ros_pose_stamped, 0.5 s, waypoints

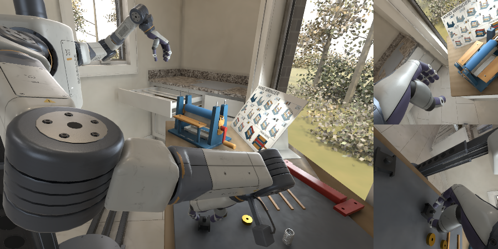R 460 -368 869, 15 36 -92, -92 38 0, 14, tips 15 26 124, 15 67 126, 6 43 74, -10 40 66, -21 39 60. L 471 350 1219, 0 0 -100, -98 -20 0, 42, tips 15 -18 125, 21 -75 125, 4 -76 125, -12 -76 122, -27 -78 109. Base. Camera 292 -714 1258, 28 89 -35, 96 -28 4
right_pose: {position: {x: 0.4602, y: -0.3683, z: 0.8692}, orientation: {x: -0.545, y: 0.815, z: 0.108, w: 0.165}}
right_gripper: {position: 0.0141}
right_thumb: {thumb_x: 0.0148, thumb_y: 0.0261, thumb_z: 0.1240}
right_index: {index_x: 0.0154, index_y: 0.0670, index_z: 0.1259}
right_middle: {middle_x: 0.0063, middle_y: 0.0435, middle_z: 0.0742}
right_ring: {ring_x: -0.0100, ring_y: 0.0402, ring_z: 0.0660}
right_little: {little_x: -0.0209, little_y: 0.0391, little_z: 0.0596}
left_pose: {position: {x: 0.4713, y: 0.3501, z: 1.2193}, orientation: {x: -0.775, y: 0.632, z: 0.002, w: 0.001}}
left_gripper: {position: 0.0421}
left_thumb: {thumb_x: 0.0152, thumb_y: -0.0184, thumb_z: 0.1246}
left_index: {index_x: 0.0211, index_y: -0.0752, index_z: 0.1252}
left_middle: {middle_x: 0.0042, middle_y: -0.0758, middle_z: 0.1253}
left_ring: {ring_x: -0.0124, ring_y: -0.0759, ring_z: 0.1217}
left_little: {little_x: -0.0274, little_y: -0.0780, little_z: 0.1088}
base: {forward: 0.0000, left: 0.0000, turn_left: 0.000}

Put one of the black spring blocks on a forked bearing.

right_pose: {position: {x: 0.4602, y: -0.3684, z: 0.8692}, orientation: {x: -0.545, y: 0.815, z: 0.108, w: 0.165}}
right_gripper: {position: 0.0031}
right_thumb: {thumb_x: 0.0149, thumb_y: 0.0330, thumb_z: 0.1240}
right_index: {index_x: 0.0154, index_y: 0.0573, index_z: 0.1252}
right_middle: {middle_x: 0.0063, middle_y: 0.0435, middle_z: 0.0748}
right_little: {little_x: -0.0206, little_y: 0.0391, little_z: 0.0597}
left_gripper: {position: 0.0423}
left_thumb: {thumb_x: 0.0156, thumb_y: -0.0176, thumb_z: 0.1242}
left_index: {index_x: 0.0208, index_y: -0.0746, index_z: 0.1258}
left_ring: {ring_x: -0.0124, ring_y: -0.0757, ring_z: 0.1217}
base: {forward: 0.0000, left: 0.0001, turn_left: 0.000}
